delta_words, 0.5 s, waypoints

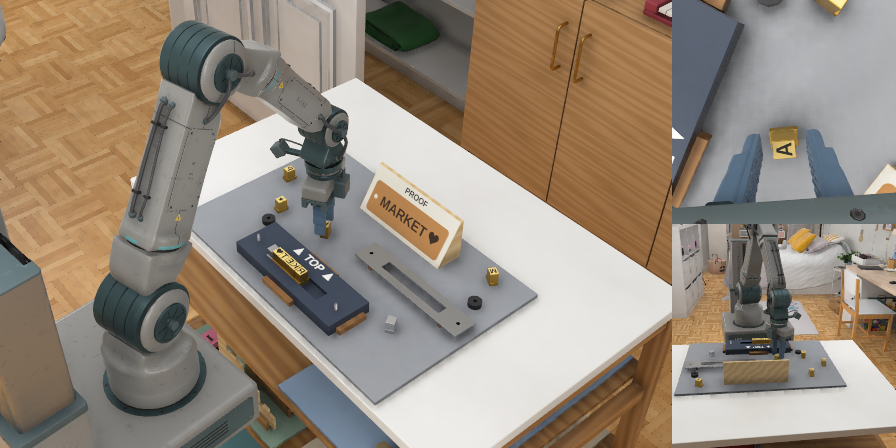R -20 1177 1348, 0 100 0, 32 0 95, 34. Camera 1218, 0 66 75, 100 0 0

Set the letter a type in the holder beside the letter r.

R left 1 down 6 tipaway 0
